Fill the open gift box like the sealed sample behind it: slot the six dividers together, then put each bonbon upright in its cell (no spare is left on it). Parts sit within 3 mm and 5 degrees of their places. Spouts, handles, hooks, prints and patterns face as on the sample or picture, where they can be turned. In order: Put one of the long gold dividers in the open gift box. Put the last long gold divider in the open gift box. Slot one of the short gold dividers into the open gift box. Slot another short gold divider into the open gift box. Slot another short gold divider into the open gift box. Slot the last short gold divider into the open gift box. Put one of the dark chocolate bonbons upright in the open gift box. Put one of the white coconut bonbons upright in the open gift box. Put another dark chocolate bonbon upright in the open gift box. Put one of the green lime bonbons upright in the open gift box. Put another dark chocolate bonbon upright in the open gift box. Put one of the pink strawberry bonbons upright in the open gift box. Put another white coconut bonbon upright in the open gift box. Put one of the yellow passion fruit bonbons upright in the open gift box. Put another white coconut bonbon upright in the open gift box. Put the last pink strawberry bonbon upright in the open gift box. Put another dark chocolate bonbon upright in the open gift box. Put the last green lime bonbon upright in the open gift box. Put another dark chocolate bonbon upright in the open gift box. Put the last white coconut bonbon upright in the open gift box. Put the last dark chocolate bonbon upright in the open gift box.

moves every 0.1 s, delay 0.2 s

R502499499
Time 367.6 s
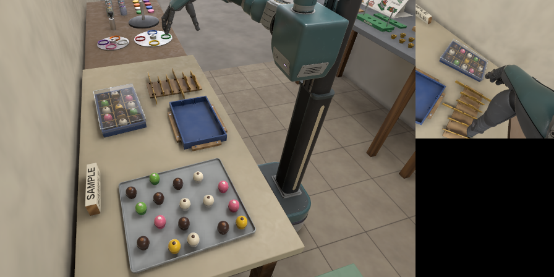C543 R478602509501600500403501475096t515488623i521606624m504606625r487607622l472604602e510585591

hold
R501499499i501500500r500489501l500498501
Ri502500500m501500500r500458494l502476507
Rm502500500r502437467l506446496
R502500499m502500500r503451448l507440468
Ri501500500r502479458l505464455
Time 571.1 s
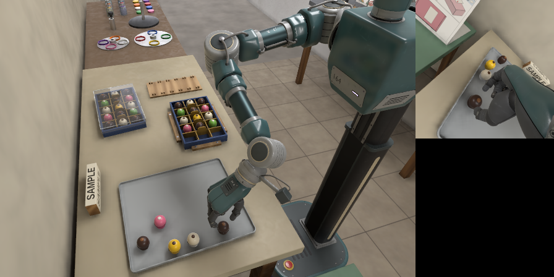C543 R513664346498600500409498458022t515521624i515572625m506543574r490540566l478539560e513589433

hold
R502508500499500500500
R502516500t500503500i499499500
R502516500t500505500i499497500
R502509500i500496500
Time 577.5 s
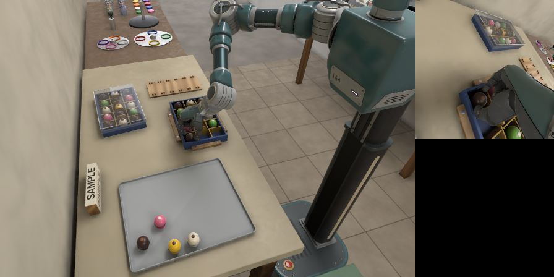C543 R487668435498600501414498552019t515524624i515571625m506543570r490541563l479540556e518587497

R502472482500492501500t500499500m500500501r500500501l500499501
R503477469500486501500t500502500m500500502r500500502
R504487459501482500500t500503500i500501501m500500502r500500502l500500502
R504496455501481500500m500500502r500500502l500500502
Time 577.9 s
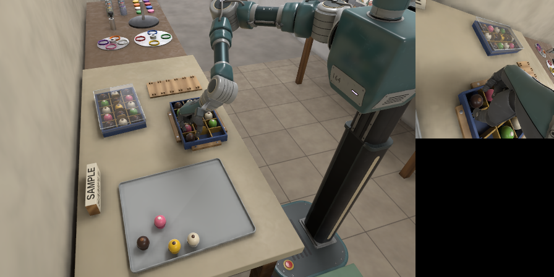C543 R487662433498600501413498549024t515518625i515571625m506543570r490541563l479540556e518584497

R504499454500480500500m500500502
R505500454499480500500
R505499454499480500500
R505499454500480501500
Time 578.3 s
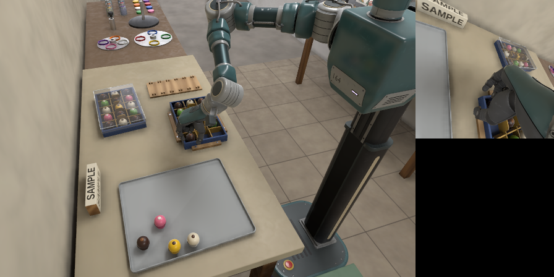C543 R488657415498600501403498524022t515521625i515573626m506543573r490541565l478539559e514583487

R504499454500479501500
R505500455500479500500
R505500455499480500500
R505499454499480500500
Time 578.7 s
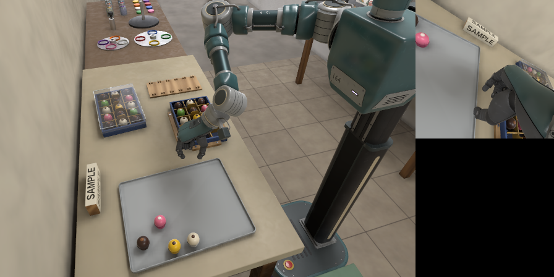C543 R489657397498600500400498495022t515521625i515573626m506543574r490541566l478539559e511583476

R505499454500480500500
R505499454500480500500
R505500455499480500500
R504500455499480500500
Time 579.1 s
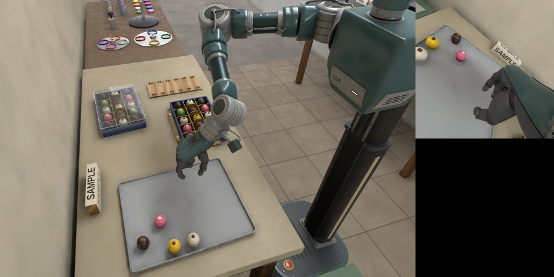C543 R491657378498600500405498468022t515521625i515573626m506543574r490541566l478539559e509582466

R504500455500480501500
R505499454500480501500e502497467
R505499454499480500500e503498467
R505502456499481500500e504500469
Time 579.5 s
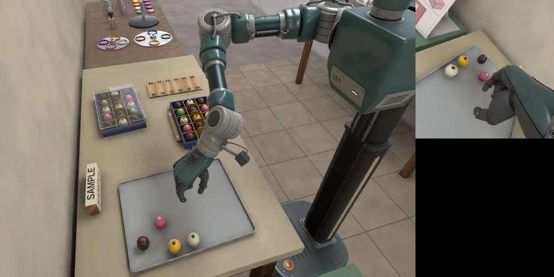C543 R492657360498600499418498443022t515521625i515573626m506543574r490541566l478539559e508582454

R505509460499482500500
R504513469500486500500
R502516482500492500500
R502515494
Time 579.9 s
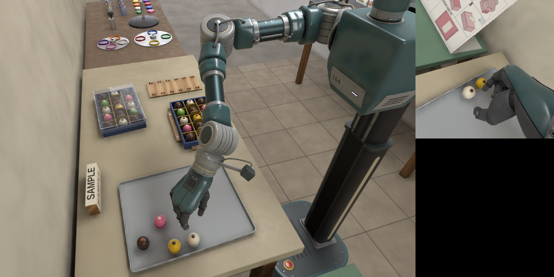C543 R493659343499600498436498423022t515521625i515573626m506543574r490541566l478539559e510582441

R501509500
hold
hold
hold
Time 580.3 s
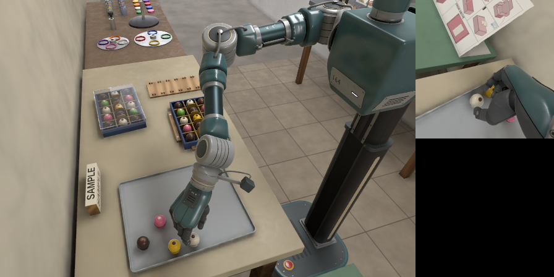C543 R493664338499600498442498419022t515521625i515573626m506543574r490541566l478539559e511586436

R500503499
R498507499499500501500
R499511499
R500512500t500504500i500495500
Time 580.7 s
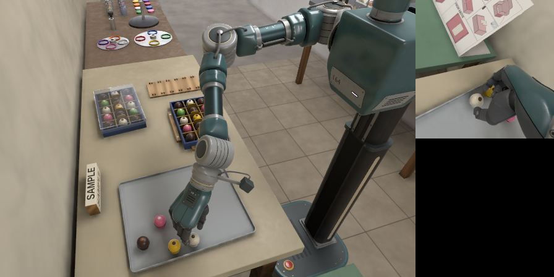C543 R493665338499600498442498419022t515521625i515573626m506543574r490541566l478539559e511586436

R502509499t500506500i500493500
R501506499t500506500i500493500
Rt500502500i500493500
Rt500504499i500494499
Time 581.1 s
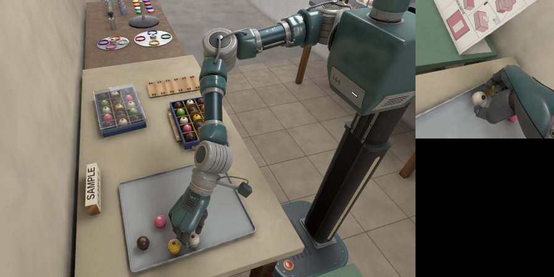C543 R492669338498600497442497419016t515525625i515568626m506543574r490541566l478539559e512589436

R502501500t500508498i501491497m500500497r500500497l501500498
Ri501492497
Rt501511498i501490498m500500497r500500497l501500497
R501495500t501510498m500500497r500500497
R501487500i501490498m500500497l500500498
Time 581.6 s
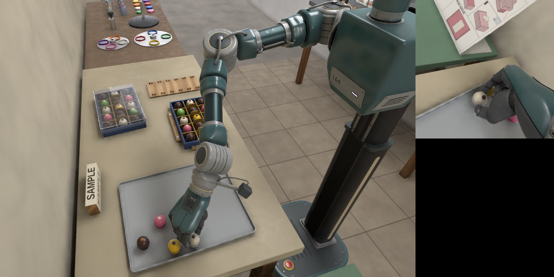C543 R492669338498600497442497419014t515526625i515566626m506543572r490541563l479539558e512589436

R501473502m500500497r500500497l500500498
R502460506500502500500
R502460517500507500500m500500497r500501498l500501498
R503474533500513500500
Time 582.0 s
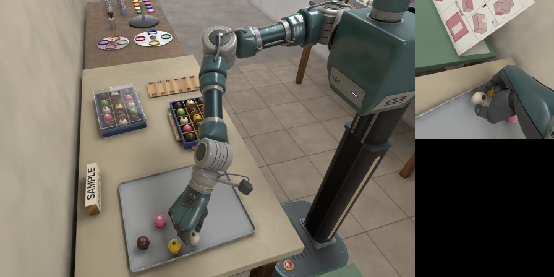C543 R492665338498600497442497419014t515526625i515566626m506543568r490540560l479540555e511586437

R503489546501518500500
R503497551501520500500m500501499r499501499l500501499
R504499551500520500500
R504501551500520499500
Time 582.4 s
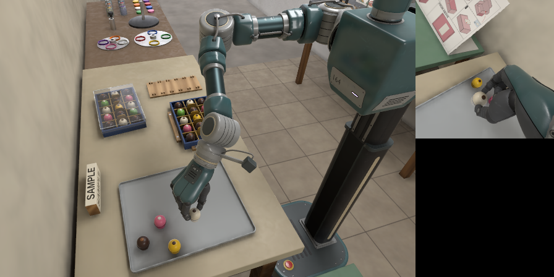C543 R493653350498600498430497429014t515526625i515566626m506543565r490541558l479540553e509579448

R504501550501520499500
R504500550501521500500
R504500550501521500500
R504501550501520500500
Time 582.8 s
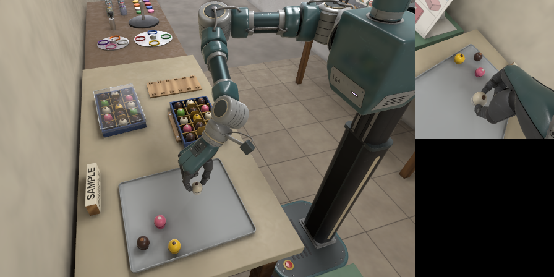C543 R494653370498600498413497451014t515526625i515566626m506544564r490542558l478541552e508579462

R504501550501520500500
R504500550501520500500
R504500550501520500500
R504501550501520499500
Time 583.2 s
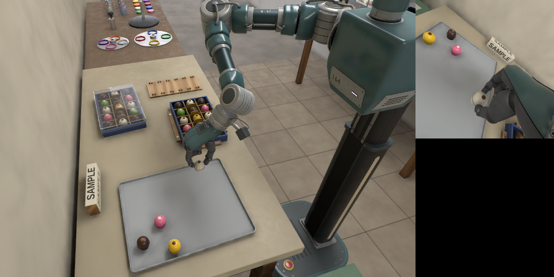C543 R496653390497600499403497477014t515526625i515566626m506544564r490542558l478541552e510580475

R504501550501520499500e511499532
R504500550500520500500e513498534
R504500550500520500500
R504500550501520500500
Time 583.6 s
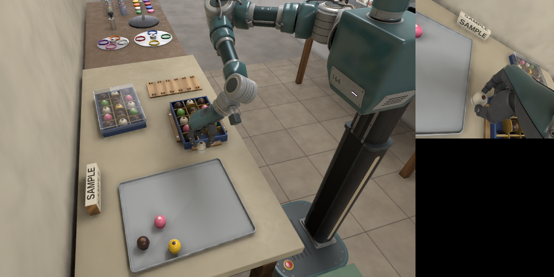C543 R497653411498600500400498505014t515526625i515566626m506544564r490542558l478541552e514580488

R503505547501519500500
R503514541501517500500
R503521529501512500500
R502522514501506500500
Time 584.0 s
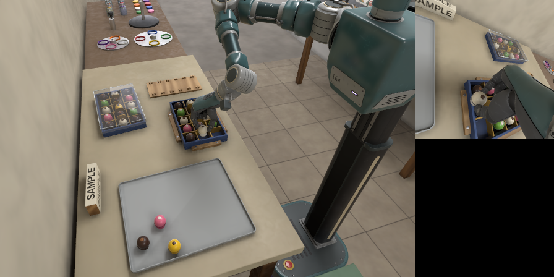C543 R498654431497600500405497532013t515526625i515565626m506544564r490542558l478541552e520580501

R501516503500502500500
R501508499
hold
hold
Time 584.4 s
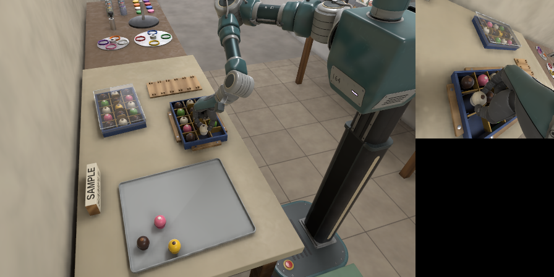C543 R499662439498600501409497542013t515526625i515565626m506544564r490542558l478541552e523584505

hold
R501505499
R501511499
R502514499t500509498
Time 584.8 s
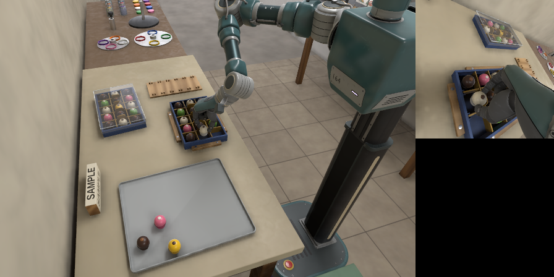C543 R499663439498600501409498542013t515526625i515565626m506544564r490542558l478541552e523585505

R501512499
R501508499
R501504499t500507499i501493498
Rt500502500i500498500
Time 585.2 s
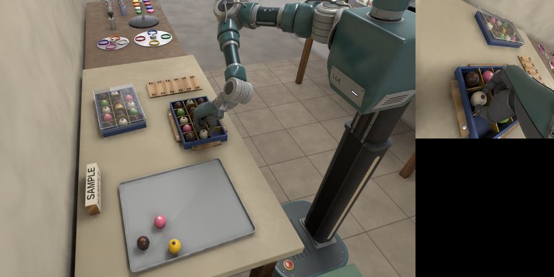C543 R499667439498600501409497542013t515526624i515565626m506544564r490542558l478541552e522587504

Rt500499500i500501500
Rt500498500i500501500
Rt500497500i500501500
Rt500496500i500501500
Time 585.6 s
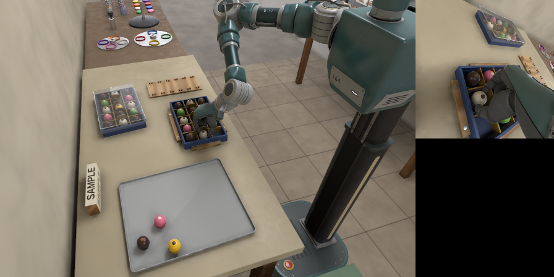C543 R499668439498600501409497542014t515527625i515568626m506544564r490542558l478541552e522587503

R502500499t500493500i500503499
Rt500492500i500503499
Rt500492500i500503499
Rt500491501i500503500
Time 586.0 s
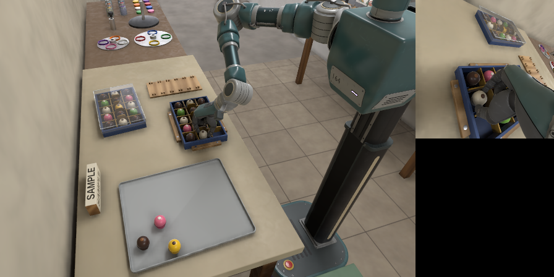C543 R499668439498600501409497542016t515526624i515569626m506544564r490542558l478541552e522587503

Rt500490501i500503500
R502499499t500489502i500503501
R502498499t500489501
Rt499488501i499503501
Rt499488501i499503501
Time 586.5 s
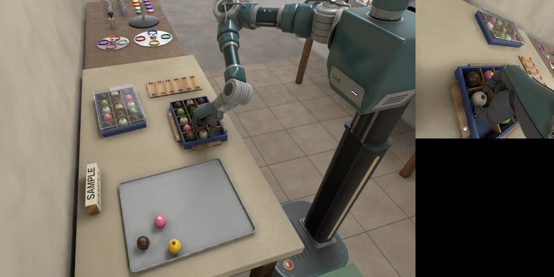C543 R499668439498600501409497542018t515524624i515570625m506544564r490542558l478541552e522587503

hold
R503500499t499488501
hold
R503495499t499486501i500506500m500499504r500500502l500498502
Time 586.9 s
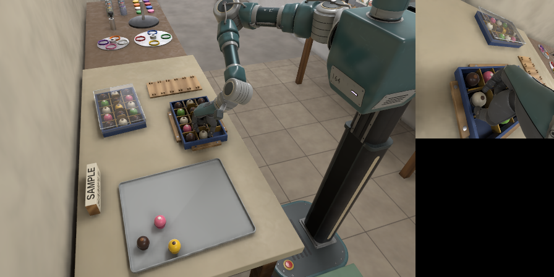C543 R499668439497600501409497542020t515523624i515571626m506544564r490542558l478541552e522587503

R503487499i500505499m500500506r500500504l500499504
R500478492500498500500m500500506r500499503
R494472480500494500500t500502500i500498500m500500505r500500502l500500503e493484490
R488476465500489500500t500510500i500497500m500500504r500500502
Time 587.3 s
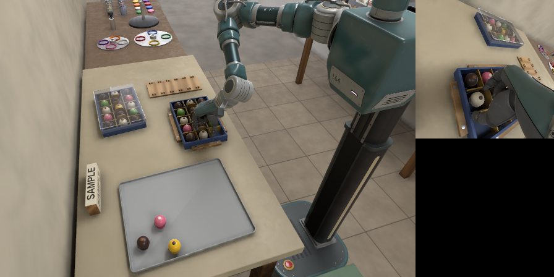C543 R499665439498600501409498542034t515511625i515575626m506544569r490542561l478540555e523586504

R484487453500485500500t500511499l501500502
R482496447500484500500i500498500r500500502
R482499445500483500500r500500502l501500501
R482499445500483501500
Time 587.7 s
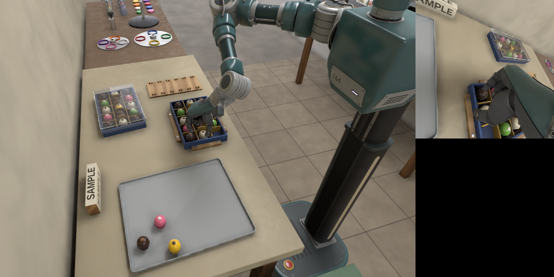C543 R494657424498600501404498527024t515520625i515573625m506544574r490542563l478540558e518581497

R482499445500483501500r500499501l500499501
R482499446500483501500r500499501
R481499446500483500500
R481499446499483500500r500499501
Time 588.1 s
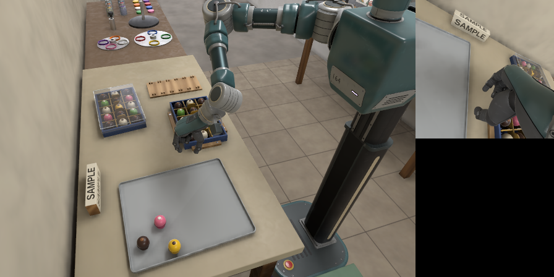C543 R485657402498600501400498504022t515522624i515572626m506544574r490541565l478539559e512581481

R482499445499483500500
R482500445499483501500
R482500446500483501500
R481500446500483501500
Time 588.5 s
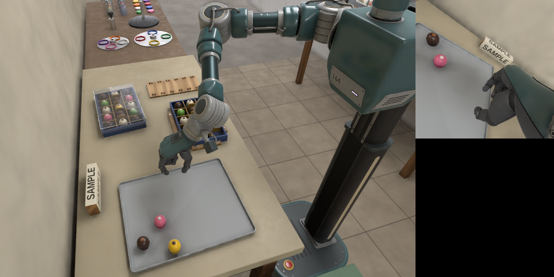C543 R477657381498600500402498481022t515522624i515572626m506544574r490540566l478539559e509581467

R482500446499483500500
R482500446499483500500
R482500446499483500500
R482503448499484500500
